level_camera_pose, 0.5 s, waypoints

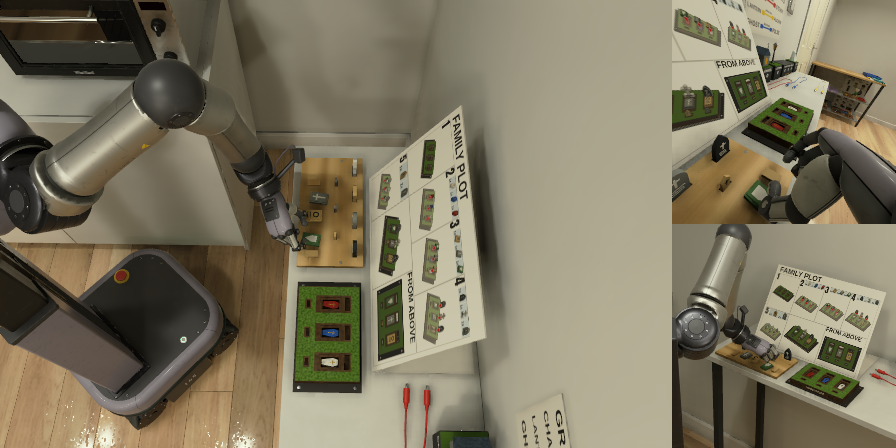R -59 1005 469, 55 83 -1, -1 -1 -100, 16, tips 14 19 91, 14 58 91, 6 37 62, -8 34 55. Base. Camera 1065, 0 90 44, 100 0 0
R485751367555583499499499400016t500500500i500500500m500500500r500500500 B500500500

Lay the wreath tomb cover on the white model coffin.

R486757383554584499499500400015i500501500
